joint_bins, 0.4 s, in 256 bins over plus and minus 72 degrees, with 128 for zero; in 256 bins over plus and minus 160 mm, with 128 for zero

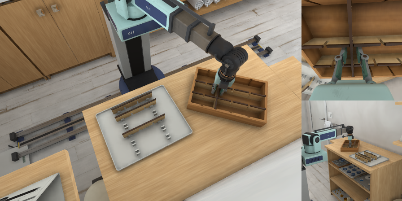R joints -17 88 71 75 0 -88 -121, 630 178 47, 0 0 -100, 66 75 0, 26. Torso joints 651. Base. Camera 932 -279 831, -44 16 -88, 41 91 -4

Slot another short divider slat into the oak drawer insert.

131 136 126 126 128 120 127 69 128 128 128 128
